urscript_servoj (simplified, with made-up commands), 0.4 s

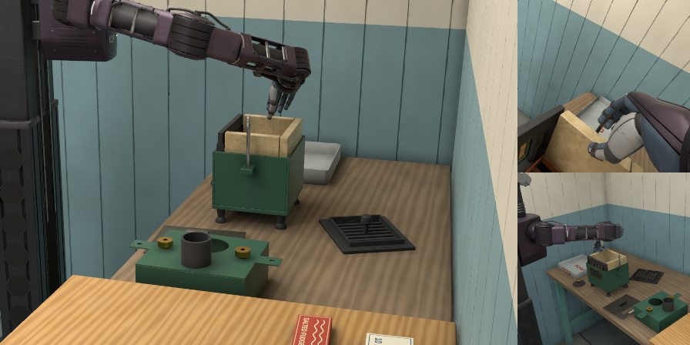R joints 81 31 -99 66 143 -63 -70, 514 -42 233, -26 23 -94, 5 97 22, 30, tips 12 18 104, 18 60 105, 3 61 105, -10 61 102, -23 63 92. Torso joints 709. Base. Camera 516 -1966 683, -1 95 -30, 100 2 3
servoj([1.4058, 0.5413, -1.7274, 1.1465, 2.4959, -1.0922, -1.2179])
rq_move(161)
set_thumb([0.012, 0.018, 0.104])
set_index([0.018, 0.060, 0.105])
set_middle([0.003, 0.061, 0.105])
set_ring([-0.010, 0.061, 0.102])
set_little([-0.023, 0.063, 0.092])
set_torso([0.709])
set_base([0.000, 0.000, 0.0000])

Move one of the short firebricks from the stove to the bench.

servoj([1.3428, 0.5182, -1.7116, 1.0927, 2.4787, -1.0882, -1.2667])
set_middle([0.003, 0.060, 0.105])
set_base([0.000, 0.000, -0.0003])
